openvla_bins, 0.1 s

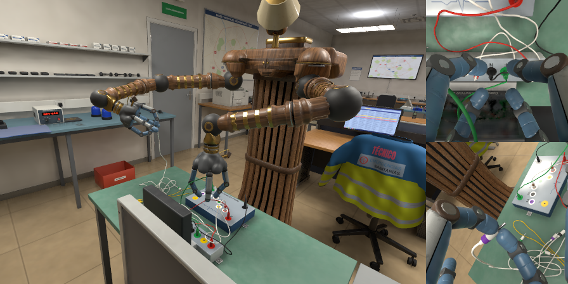R -276 -72 1082, 86 45 26, -47 88 4, 4, tips 0 -11 162, 124 0 174, 0 12 162, -116 0 177. L -21 207 885, -7 96 28, 100 7 4, 44, tips 0 32 179, 32 0 179, 0 -32 179, -32 0 179. Base. Camera 661, 5 -95 -30

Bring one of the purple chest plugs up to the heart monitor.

124 119 124 136 142 126 0 128 128 128 128 128 128 128 128 128 128 128 128 127 125 134 128 131 131 49 128 128 127 127 128 127 128 129 127 129 128 127 128 128 128
